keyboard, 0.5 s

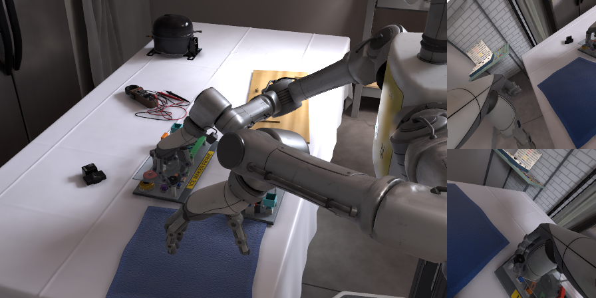R -142 803 1102, 0 100 -1, -100 0 -9, 15, tips 16 35 134, 26 66 135, 6 66 135, -11 46 60. L -28 619 658, 0 100 0, 99 0 -15, 104, tips 9 10 133, 25 -112 135, 6 -113 135, -11 -113 131. Base. Camera 875, 0 54 84, 100 1 0

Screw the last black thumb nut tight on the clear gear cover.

R> e1 z3 thumb -1 -25 9 index 3 15 5 middle 1 14 6
